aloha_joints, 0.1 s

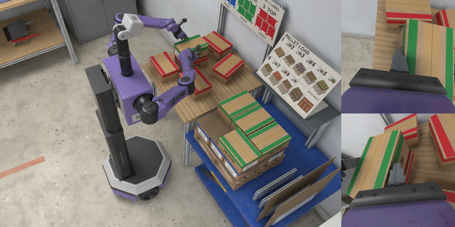R joints 86 -15 73 54 32 41 78, 626 255 174, 68 50 -54, 40 -87 -30, 0. L joints 104 70 64 92 67 48 16, 638 415 178, 61 -5 -79, -1 -100 5, 0. Torso joints 684. Base. Camera -230 -1188 1705, 24 55 -80, 90 -43 -2
[1.812, 1.229, 1.124, 1.611, 1.165, 0.839, 0.279, 0.00, 1.499, -0.268, 1.282, 0.944, 0.558, 0.709, 1.355, 0.00, 0.684, 0.000, 0.000, 0.000]

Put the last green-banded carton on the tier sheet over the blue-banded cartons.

[1.902, 1.239, 1.145, 1.638, 1.179, 0.955, 0.220, 0.01, 1.588, -0.246, 1.327, 1.004, 0.639, 0.746, 1.291, 0.00, 0.685, 0.000, 0.000, 0.000]
